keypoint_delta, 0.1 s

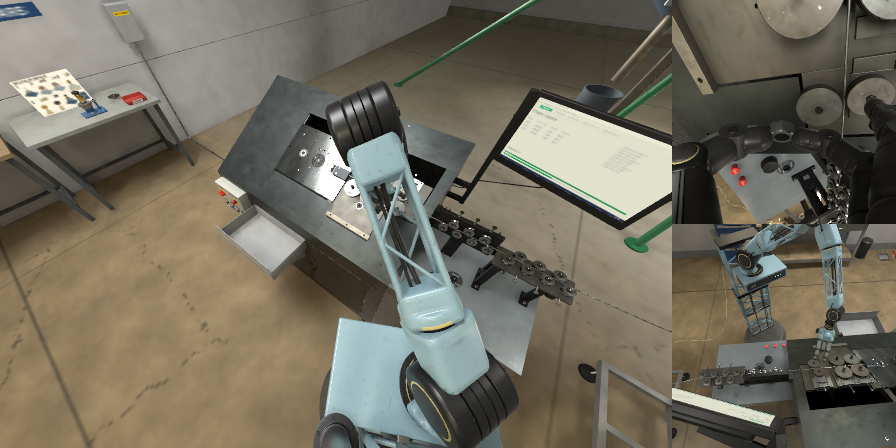R 236 809 729, 34 93 16, 74 -37 56, 18, tips 0 -24 157, 30 94 177, 0 18 160, -30 95 176. Base. Camera 1940, 0 79 61, 100 0 0

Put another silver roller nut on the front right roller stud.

R462498547528491489510500468t500507497i500500500m500491496 B500500500
